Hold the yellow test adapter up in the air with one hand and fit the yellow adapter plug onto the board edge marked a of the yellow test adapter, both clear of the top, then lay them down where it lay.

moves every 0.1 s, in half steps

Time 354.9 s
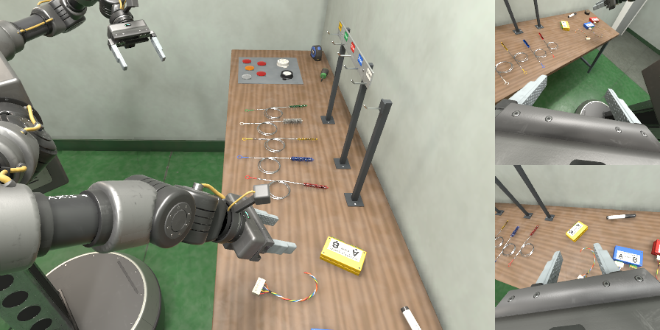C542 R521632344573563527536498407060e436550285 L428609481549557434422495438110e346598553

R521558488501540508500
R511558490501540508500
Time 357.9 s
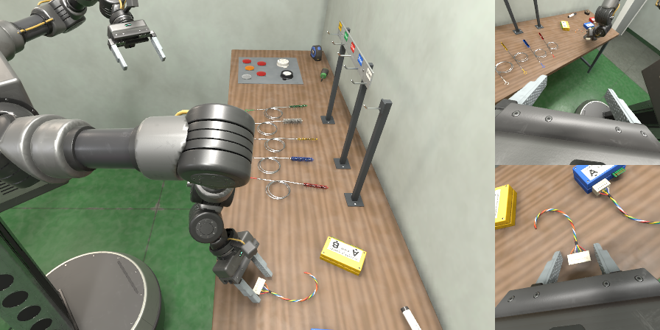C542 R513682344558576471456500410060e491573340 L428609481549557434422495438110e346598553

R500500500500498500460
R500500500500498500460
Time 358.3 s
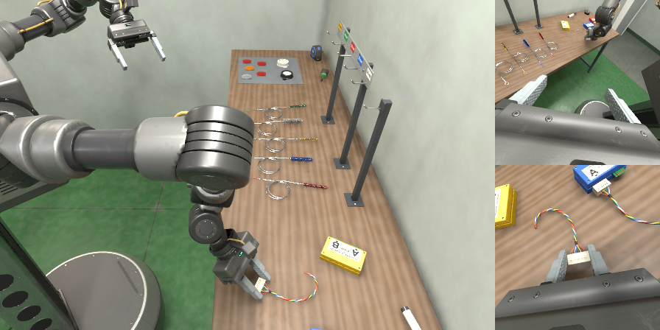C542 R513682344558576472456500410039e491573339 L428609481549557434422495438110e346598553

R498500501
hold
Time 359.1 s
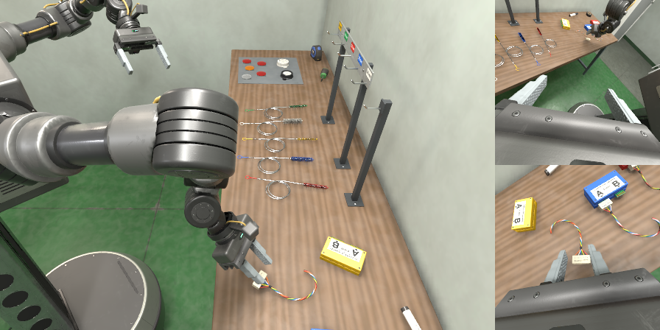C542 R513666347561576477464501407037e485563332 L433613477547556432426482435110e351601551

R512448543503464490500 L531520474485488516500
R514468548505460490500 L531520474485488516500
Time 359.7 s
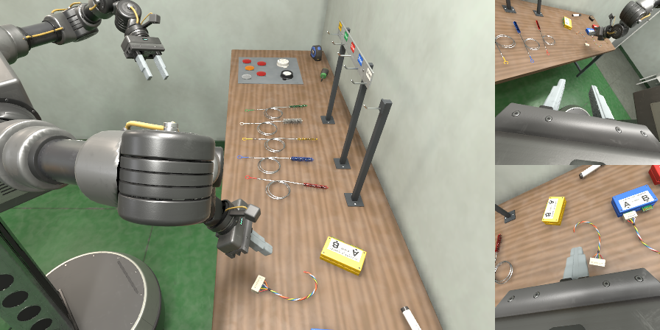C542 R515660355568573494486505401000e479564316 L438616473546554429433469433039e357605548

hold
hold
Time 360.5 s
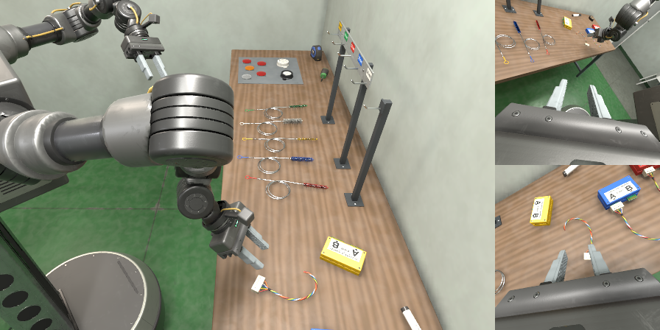C542 R511663352564575482469503405048e484559333 L438616473546554429433469433039e357605548

R478516480498530505500
R479516482498526505500
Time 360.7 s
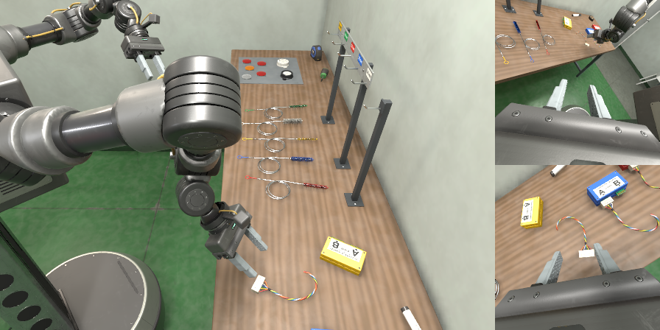C542 R509665350560576475460502408060e487558342 L438616473546554429433469433039e357605548

R482512487498522505500
R488508492497516503500
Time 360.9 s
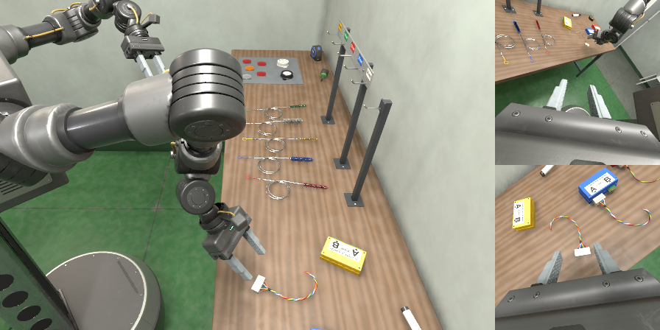C542 R507666349557576470453501411060e488558347 L438616473546554429433469433039e357605548

R492506495499510503500
hold
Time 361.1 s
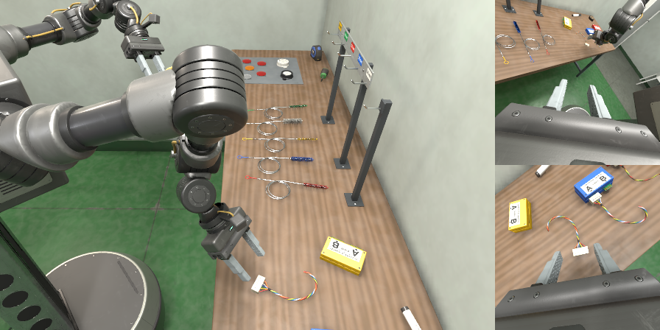C542 R507667349556577469451500413060e488558350 L438616473546554429433469433039e357605548

R497500499500502500500
hold
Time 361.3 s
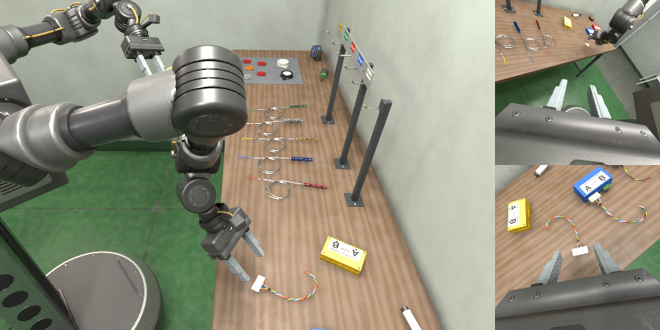C542 R507667349556576468451500413060e488558351 L438616473546554429433469433039e357605548

R500500500
hold
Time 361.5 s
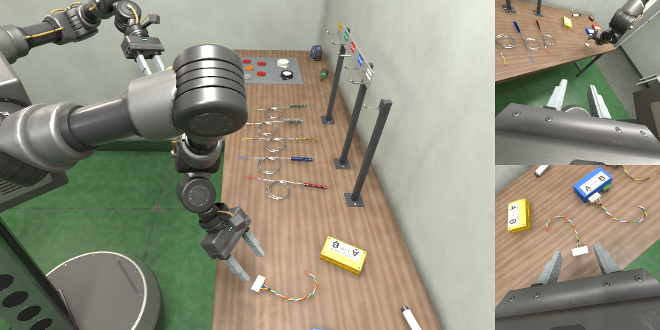C542 R507667349556576468451500413060e488558351 L438616473546554429433469433039e357605548

hold
hold
R507518495
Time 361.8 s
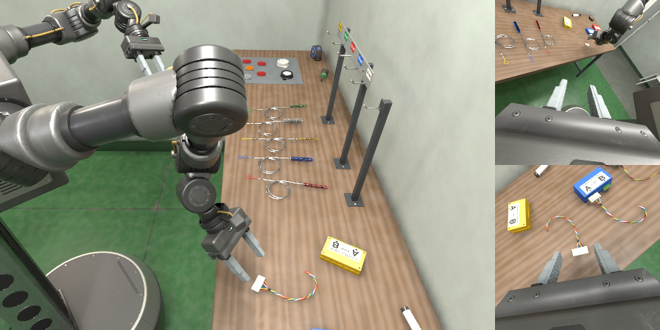C542 R507667349556576468451500413060e488559351 L438616473546554429433469433039e357605548

R514536493500498500500
R517550489500496500500
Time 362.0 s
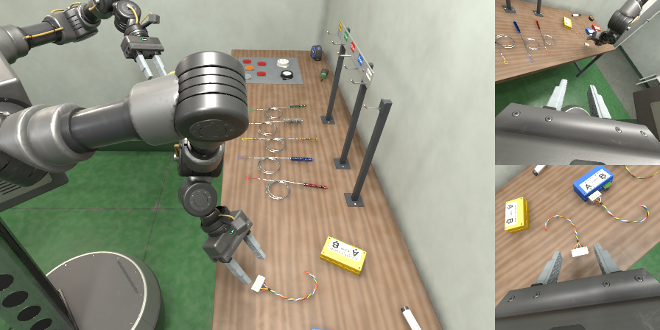C542 R508670348556576468451500413060e489562350 L438616473546554429433469433039e357605548

R517552489
R514548491
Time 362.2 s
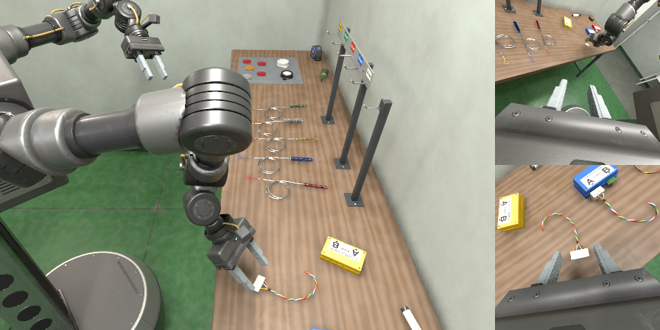C542 R510675347557576469452500412060e491566348 L438616473546554429433469433039e357605548

R511538494500498500500
R507526497
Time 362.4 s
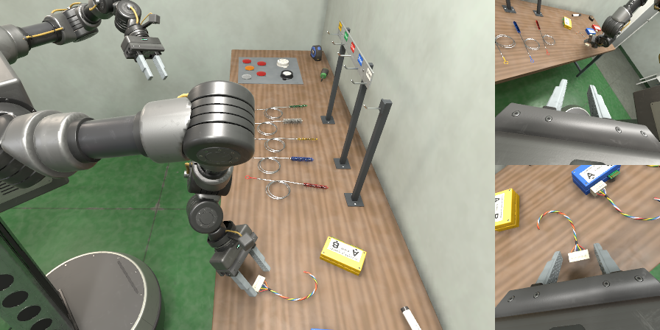C542 R511679346557576469452500412060e492570347 L438616473546554429433469433039e357605548

R506520498
R504512499
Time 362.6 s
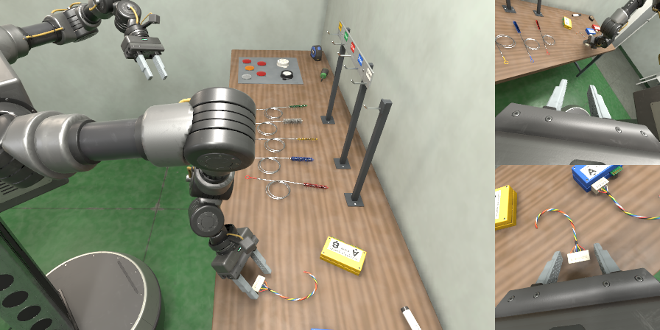C542 R512682346557576469453500412060e492572347 L438616473546554429433469433039e357605548

hold
hold
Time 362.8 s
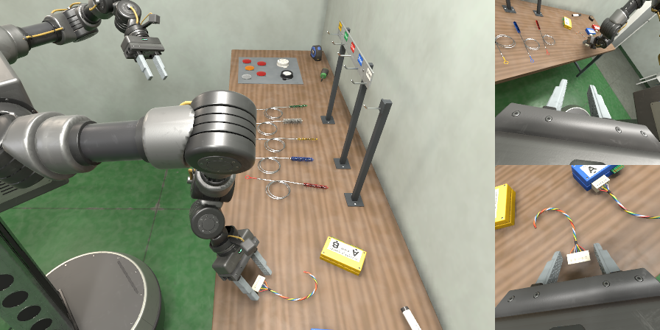C542 R512682346557576469453500412060e492572347 L438616473546554429433469433039e357605548

R500498500500500500460
R500500500500500500460
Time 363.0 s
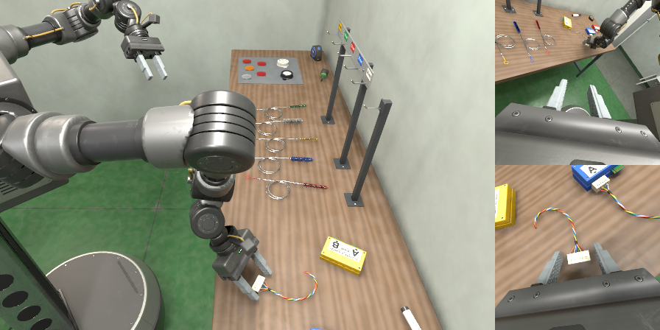C542 R512682346557576469453500412058e492572346 L438616473546554429433469433039e357605548

R500500500500500500460
R498500501500500500460
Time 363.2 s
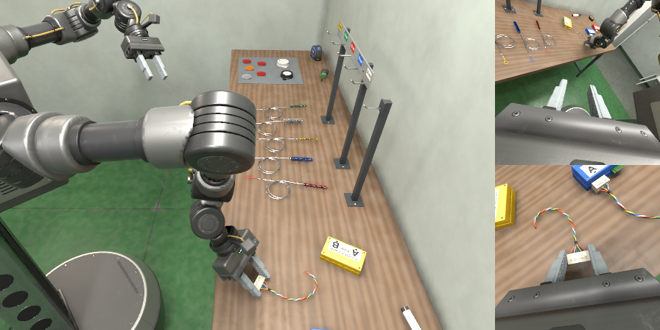C542 R512682346557576469453500412040e492572346 L438616473546554429433469433039e357605548

R500498500500500500460
hold
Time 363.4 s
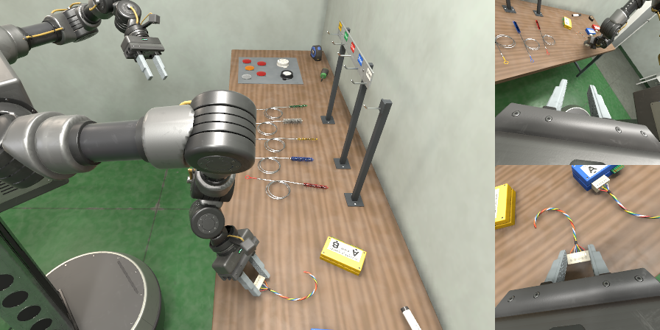C542 R512682346557576469453500412039e492572347 L438616473546554429433469433039e357605548

hold
hold
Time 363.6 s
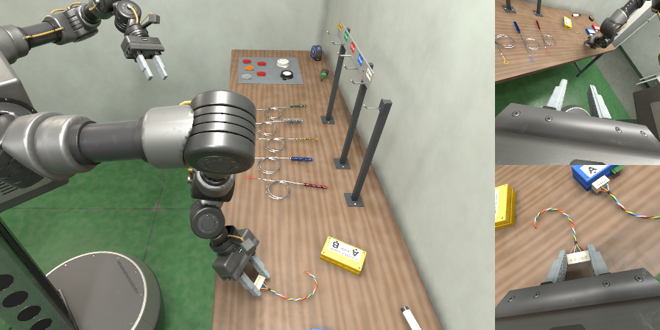C542 R512682346557576469453500412039e492572346 L438616473546554429433469433039e357605548

R498474501 L507504495497498503500
R499446503 L513510489492496507500
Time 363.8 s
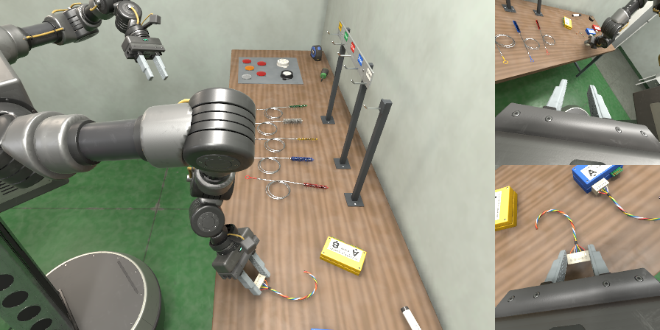C542 R512679346557576470453500412039e492571346 L439617472546554429434467433039e357605548

R502422510502492499500 L517514483490494512500
R506416517503484497500 L521514482490492512500
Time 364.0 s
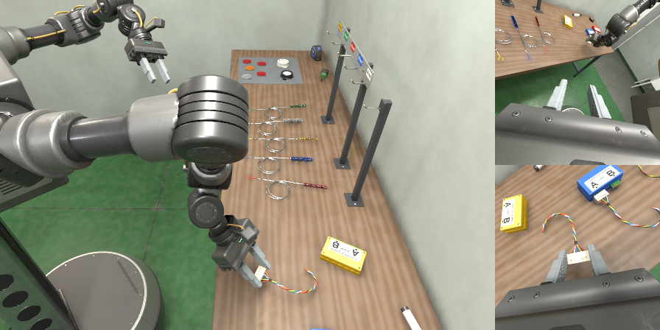C542 R512671347558577472456501410039e489565343 L441618471545553428437461433039e359607547

R510428528502474493500 L522512479490490512500
R512448538503466490500 L524514478488490513500
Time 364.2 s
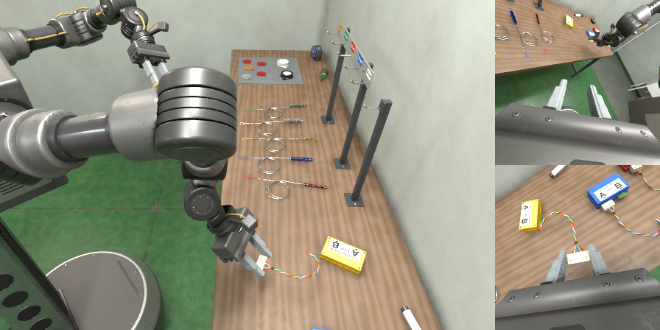C542 R513664350562575478464502407039e486559337 L443620468545552428441457432039e361608545

R515468546504462492500 L525516480488492513500
R515478546504460492500 L525518480488492513500
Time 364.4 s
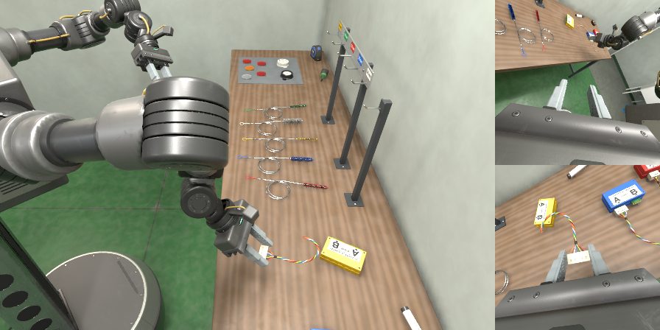C542 R515661355566574488477504403039e483558330 L445621467544551426445451433039e364610544

R513484546505460492500 L524516478488492513500
R510488545505460490500 L522516479488492513500
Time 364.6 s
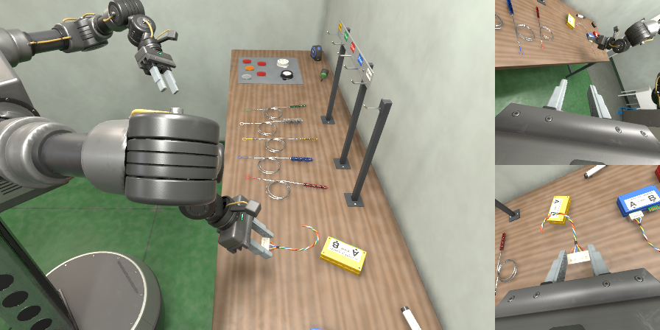C542 R516660359569572498491506401039e480562320 L448623464544550425449445433039e366611542

R510490545505460490500 L523516481488492513500
R512490545505460490500 L523514481488490513500
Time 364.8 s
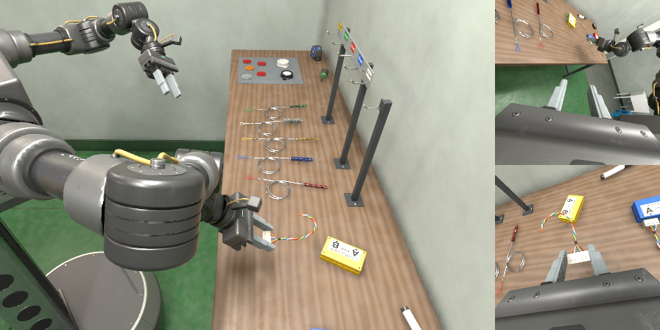C542 R517659363571570508504507400039e476570308 L450625463544549425454440434039e368613541

R509492546505462492500e429688379 L521514482490492512500
R505494547505464492500 L520512480490492512500
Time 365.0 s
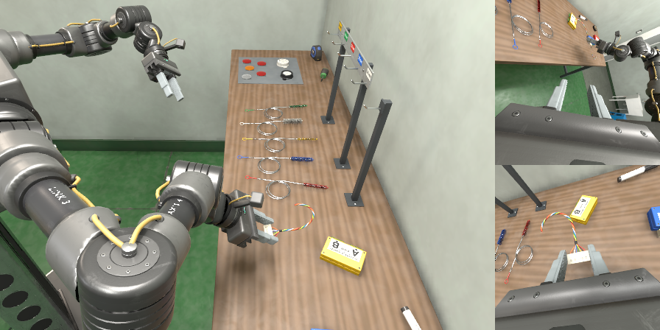C542 R518658368571568519517509402039e469586296 L452626460544548424458436435039e370615539

R503494548504464492500 L522514483490492512500
R503494542504464492500 L524514485489492510500
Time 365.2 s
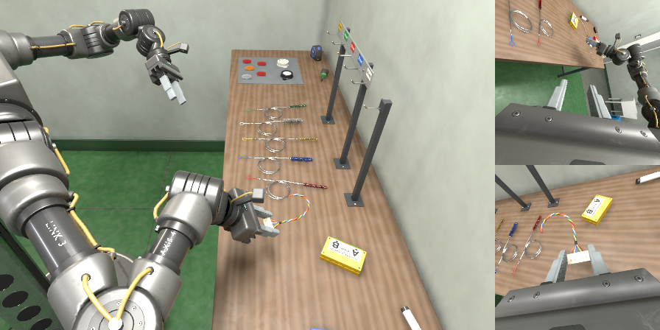C542 R519657372570566528529509405039e463609291 L454627459544547424463432437039e372616537

R500490545503462490500 L522516485487492511500
R493490545503460490500 L521516482488492513500
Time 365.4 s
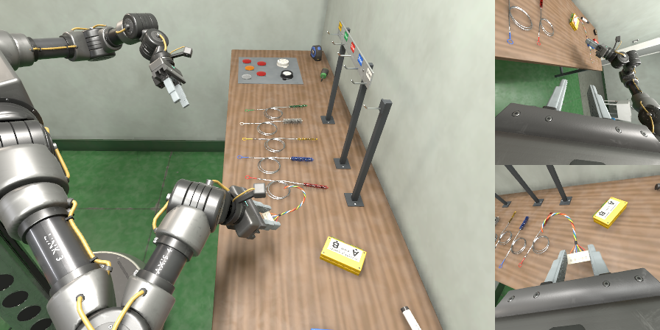C542 R518657377567563538542509410039e458620290 L457629457544546423468428439039e373618536

R491490546505460490500 L522514479488492513500
R488492547505460492500 L524514478488492513500
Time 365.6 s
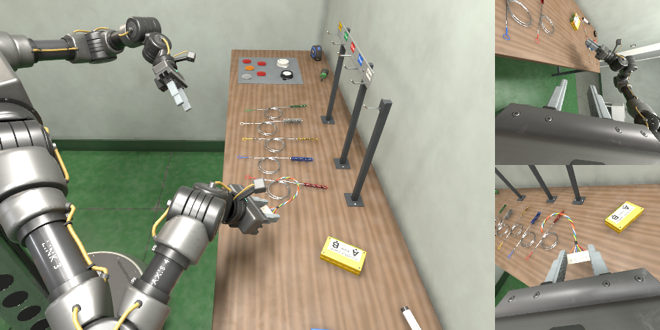C542 R517656382563561548554509416039e455627291 L459630455544545422472424441039e375619534

R485490546505460492500 L525516480488492513500
R483488547505460490500 L523516481488490513500
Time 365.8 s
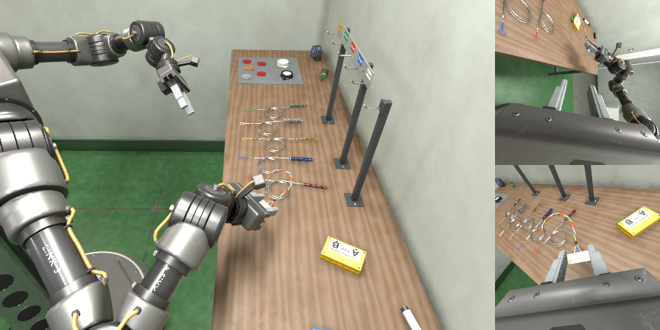C542 R516655386558558557565508425039e453631291 L462632453544543421478420444039e377621531

R479490546505460490500 L523516481488490513500
R474492546504462492500 L523516481488492513500
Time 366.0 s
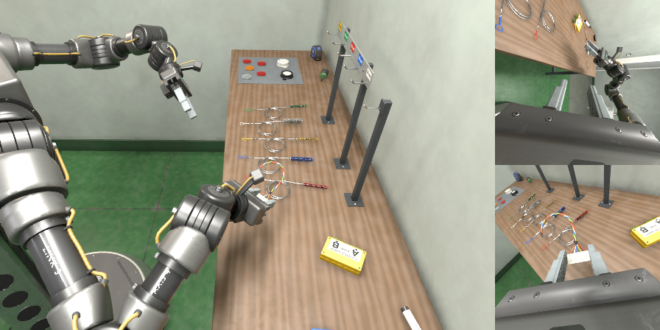C542 R514654391552555565575507434039e452633292 L464634451544542421483417446039e378623529

R472490546504462492500 L525514480488492513500
R470490545504460492500 L524516478488492513500
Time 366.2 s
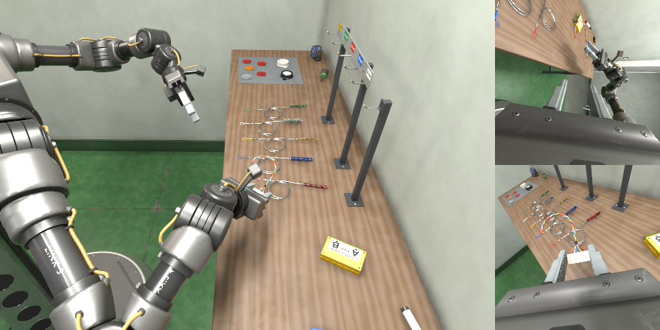C542 R511653395544554572583505445039e453634293 L466635449545541420489414450039e380625527

R465492545505460492500 L525518476490492512500
R463490544505460492500 L526520473490492512500
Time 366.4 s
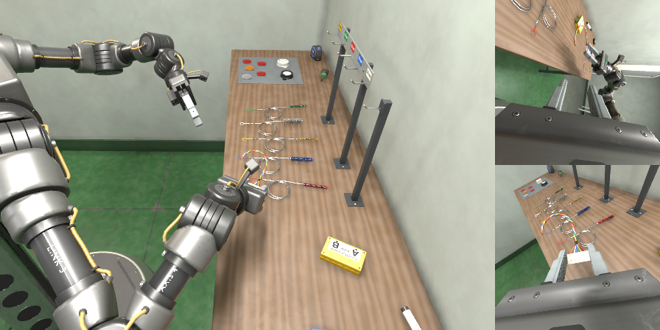C542 R508652400536551578590504457039e454634294 L469637446545540420494412453039e382626525

R459492545504460492500 L527518471492492512500
R459490545504460492500 L526518471491494510500
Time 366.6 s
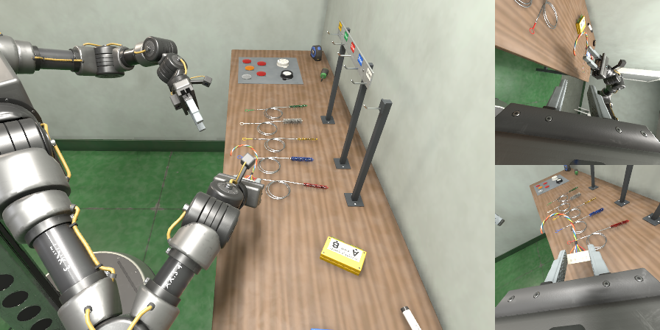C542 R504651404526550583595501470039e456634295 L472639443545539420499411455039e384627522

R457492544504460492500 L523516470494496507500
R456492542505460492500 L521516471495496504500
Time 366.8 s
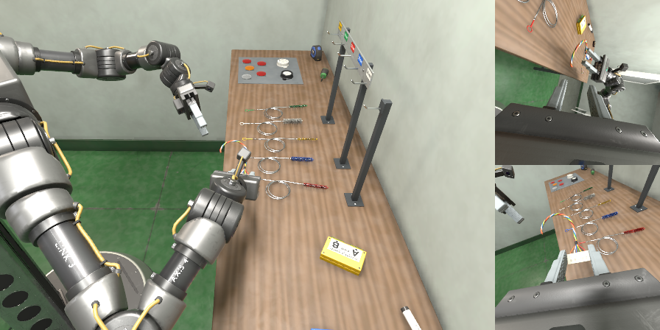C542 R500651409515548586599499483039e458634297 L474641440545539420501410457039e386629519

R456492542504462492500 L519514472497496503500
R454490543504462492500 L517514472
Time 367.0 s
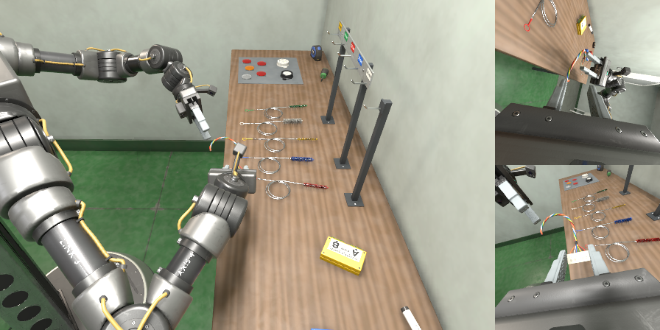C542 R495650413506546588600496496039e461633299 L476642437546538420503409458039e388630516

R454490543504460492500 L516514475
R455492540505460492500 L516512475
